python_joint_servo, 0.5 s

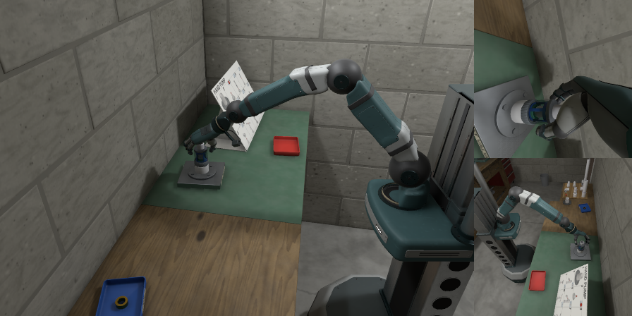R joints 21 36 87 10 -41, 707 -256 880, 13 -47 -87, 98 19 4, 59, tips 15 10 124, 21 84 125, 4 84 126. Torso joints 485. Base. Camera 566 937 1572, 1 -85 -52, -100 -1 0
arm.servo_j([0.362, 0.621, 1.514, 0.174, -0.711])
arm.gripper.move(0.059)
arm.move_thumb(0.015, 0.010, 0.124)
arm.move_index(0.021, 0.084, 0.125)
arm.move_middle(0.004, 0.084, 0.126)
torso.move(0.485)
base.move(0.000, 0.000, 0.000)

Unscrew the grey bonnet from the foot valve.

arm.servo_j([0.372, 0.710, 1.295, 0.458, -0.003])
